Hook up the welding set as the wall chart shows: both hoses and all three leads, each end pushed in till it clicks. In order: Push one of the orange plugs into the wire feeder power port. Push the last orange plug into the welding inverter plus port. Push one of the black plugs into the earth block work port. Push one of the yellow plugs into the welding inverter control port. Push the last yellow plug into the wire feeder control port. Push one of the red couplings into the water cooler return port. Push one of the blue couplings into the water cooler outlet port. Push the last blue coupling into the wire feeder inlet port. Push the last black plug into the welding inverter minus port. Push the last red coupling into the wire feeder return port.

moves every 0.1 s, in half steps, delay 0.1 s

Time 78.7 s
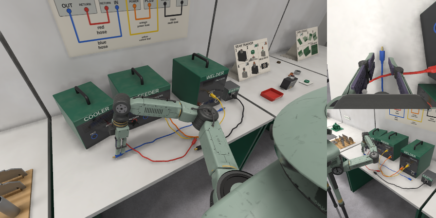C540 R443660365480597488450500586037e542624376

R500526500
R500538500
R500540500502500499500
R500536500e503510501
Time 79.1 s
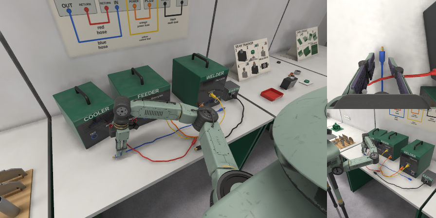C540 R443665365480597488450500587037e543627376

R500526500
R500518500
R500512500
hold
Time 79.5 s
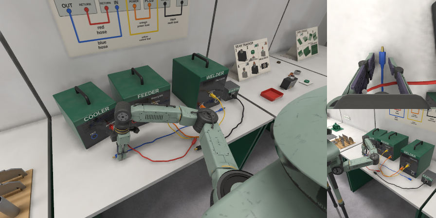C540 R443671365481597489450500587037e543629376

hold
R500502500500500500464
hold
hold
hold
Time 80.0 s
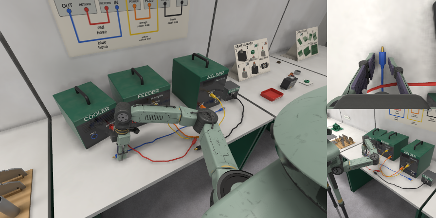C540 R443671365481597489450500587033e543629376

hold
hold
hold
hold
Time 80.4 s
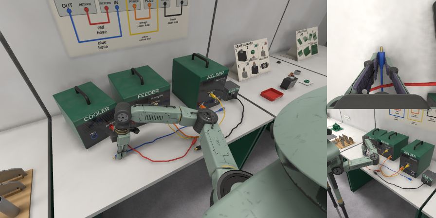C540 R443671365481597489450500587018e543629376

hold
hold
R497482499
R496460495498500501500
R482440477498500505500
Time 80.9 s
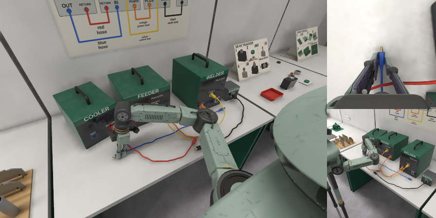C540 R443669365480597489450500587018e543629376

R466434457495500509500e474470497
R447430430493500512500e458470496
R434432414490500516500e446478493
R428440406490500516500e438482490
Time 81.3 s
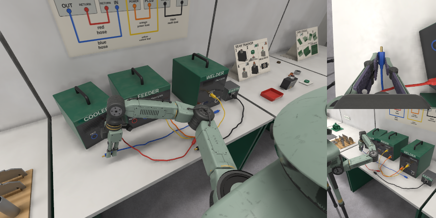C540 R432653352472595484450500587017e535622375

R425446405492500515500e436482486
R422448402491500513500e427480482
R422448402491500513500e425478478
R424450401492502515500e425476474
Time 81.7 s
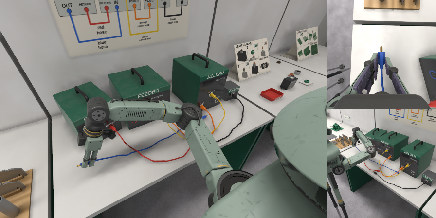C540 R418644334465591479450500587017e523619373

R424452401494504514500e427476468
R422452402494504514500e425476463
R420450403494504514500e424474457
R418450404492506515500e426474453
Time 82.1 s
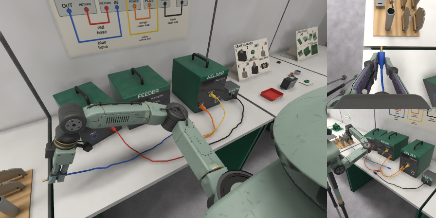C540 R402633314456587476452500588017e507613366

R417450407492508515500e428474448
R419450410493510517500e434472445
R416446412493514517500e437468437
R414440423493524519500e441460433
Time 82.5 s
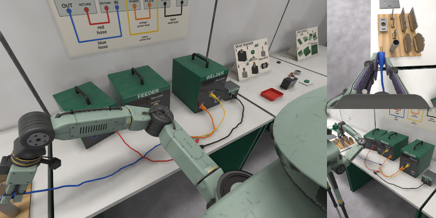C540 R385623294446580474457500590017e492607355

R420438445495534518500e455456435
R439442480497542512500e466458443
R460452515498550505500e472470451
R482464551500554500500e483480468
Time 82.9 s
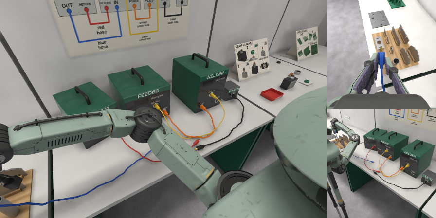C540 R370610285434574487481500598018e481599341

R499472572502554495500e490488478
R511480588499554489500e502474486
R521486594498554487500e511464490
R531490605498556486500e515468495
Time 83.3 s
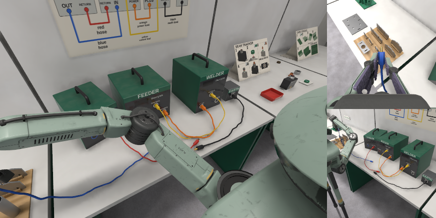C540 R370605300438577512520501598018e479595336

R535496610496554487500e514478502
R541506613496552487500e517486512
R550514618494552487500e518492520
R558526616491548486500e526502532
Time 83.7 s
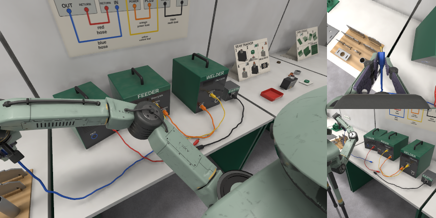C540 R378605322453583530555501583018e482590336

R563538612489544487500e532510543
R569554602489536487500e540520556
R571566588489524487500e549530565
R575580577489516490500e559540572
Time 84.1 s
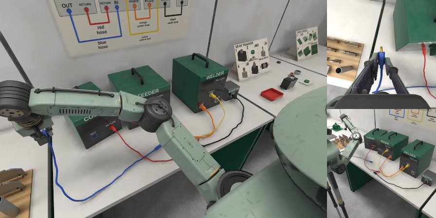C540 R392614345470589535577501564018e489592345

R573590565489508490500e565546571
R573598556489500490500e568552567
R570602549488496488500e566558559
R570606544488492488500e566562555
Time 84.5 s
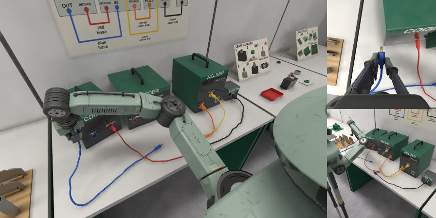C540 R407633358477593529580500561018e503601360

R562604541488488488500e561562544
R549594541489488490500e550556534
R532574540489490492500e535546521
R512548534493494495500e511528510
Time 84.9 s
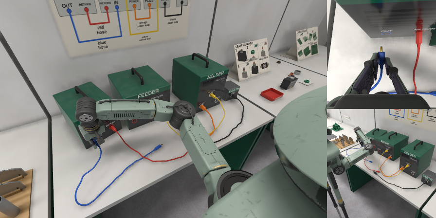C540 R419654367483597519575500566018e516614370

R495522527496496497500
R485506520499498498500
R484502519
R490500511
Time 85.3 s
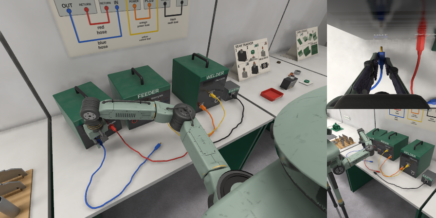C540 R418659372484597516573500568018e516618371

R495500504
hold
hold
R498500501
R495498503500498500500
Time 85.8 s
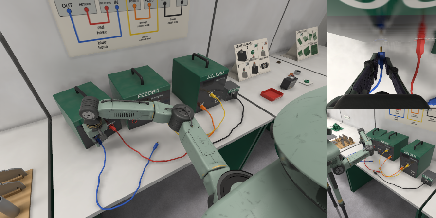C540 R417659374484597516573500568018e515618370

R492498506
R491498509502498499500
R491500509
R491500509
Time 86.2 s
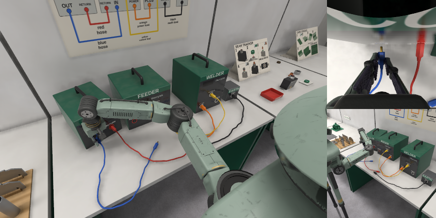C540 R415658375484597517572500569018e514618370

R493500508
R493500508
R493500508
R491500509
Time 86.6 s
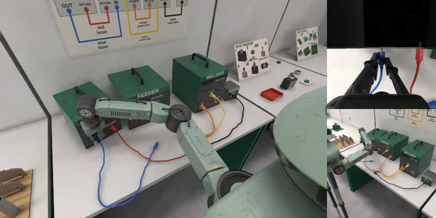C540 R414658377485597517572499569018e512618369

R489500510
R489500510
R491500509
R490500511
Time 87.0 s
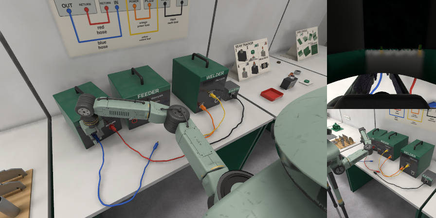C540 R413658378485598516572499569018e510618368

R490500511
R490500511
R489500510
R500502500500500500500
